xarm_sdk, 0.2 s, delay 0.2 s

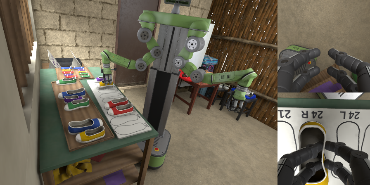R 193 -442 843, 0 12 -99, 61 79 9, 0, tips 19 -5 145, 18 8 145, -18 6 145, -18 -5 146. L 200 564 930, 0 1 -100, 96 27 0, 12, tips 18 15 147, 18 -14 147, -18 -14 147, -18 14 147. Base. Camera 1307 214 1420, -85 -27 -44, -36 92 13
right.set_servo_cartesian([192.8, -442.4, 843.0, 174.8, -4.2, 142.4])
right.set_gripper_position(0)
right.move_thumb(18.9, -5.2, 145.1)
right.move_index(18.4, 7.8, 145.5)
right.move_middle(-18.4, 6.1, 144.8)
right.move_ring(-18.4, -5.4, 145.6)
left.set_servo_cartesian([199.5, 563.7, 930.3, -180.0, -0.3, 105.5])
left.set_gripper_position(84)
left.move_thumb(18.4, 14.6, 146.8)
left.move_index(18.4, -13.8, 146.6)
left.move_middle(-18.4, -14.2, 146.7)
left.move_ring(-18.4, 14.2, 146.7)
base.move(0.0, 0.0, 0.0)

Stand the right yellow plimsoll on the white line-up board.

right.set_servo_cartesian([192.8, -442.1, 825.6, 175.0, -4.0, 142.4])
right.move_thumb(18.8, -2.7, 143.6)
right.move_index(18.4, 2.9, 143.0)
right.move_middle(-18.4, 2.1, 142.8)
right.move_ring(-18.4, -1.0, 143.1)
left.set_servo_cartesian([199.4, 563.7, 930.0, -179.9, -0.3, 105.5])
left.set_gripper_position(86)
left.move_index(18.4, -14.1, 146.8)
left.move_middle(-18.4, -14.5, 146.8)
left.move_ring(-18.4, 14.6, 146.8)
base.move(0.1, 0.1, 0.0)
